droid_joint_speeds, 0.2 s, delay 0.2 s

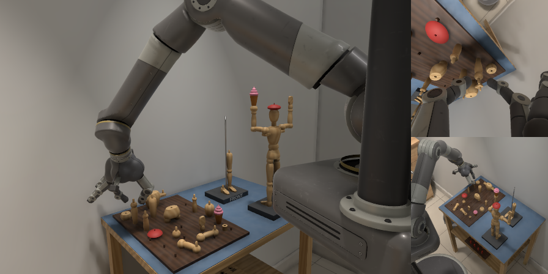R joints -43 49 2 90 -54 45 6, 599 385 101, 40 -16 -90, 48 88 6, 32, tips 0 -29 176, 30 125 157, 0 27 178, -30 125 157. Torso joints 791. Camera -278 472 454, 91 -36 -19, -37 -93 -3

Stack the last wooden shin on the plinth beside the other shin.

[-0.03, 0.10, -0.04, -0.02, -0.02, -0.09, 0.11, 0.78, 0.000, 0.000, 0.000, 0.000, 0.000, 0.000, 0.000, 0.000, 0.000, 0.000, 0.000, 0.000, 0.000]
